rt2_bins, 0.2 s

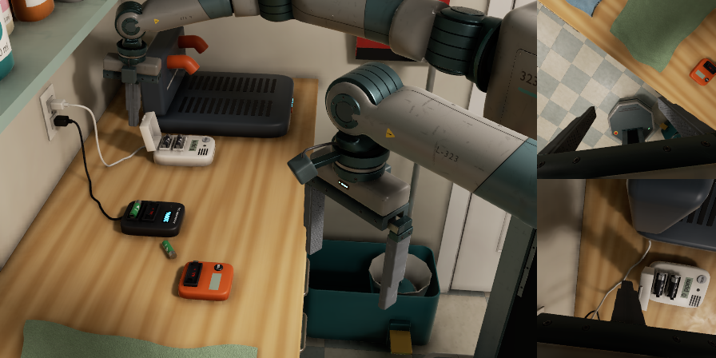R 449 -880 99, 8 -7 -99, -73 67 -10, 0. L 576 -26 280, 0 0 -100, 0 -100 0, 128. Camera 1067 396 867, -52 -64 -57, -77 64 0

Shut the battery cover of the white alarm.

0 128 128 128 128 128 128 255 128 128 128 128 128 128 0
